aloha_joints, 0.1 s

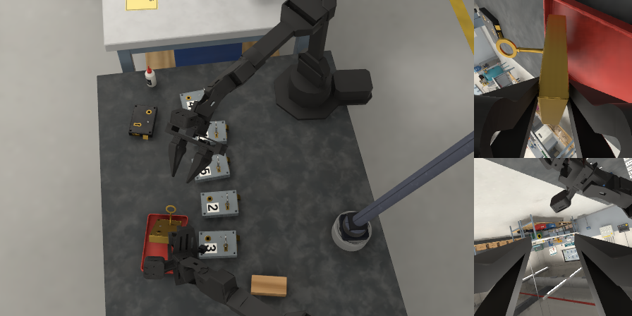R joints 40 5 95 51 26 -46, 439 -64 280, 42 80 -43, -82 54 20, 38. L joints 43 31 91 71 13 -15, 483 14 77, 43 -69 -58, 10 68 -73, 20. Camera 364 483 1400, -4 -46 -89, -100 6 2
[0.755, 0.543, 1.589, 1.235, 0.222, -0.269, 0.30, 0.692, 0.088, 1.662, 0.898, 0.459, -0.801, 0.58]

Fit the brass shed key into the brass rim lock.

[0.755, 0.545, 1.590, 1.253, 0.220, -0.283, 0.15, 0.692, 0.088, 1.662, 0.898, 0.459, -0.801, 0.58]
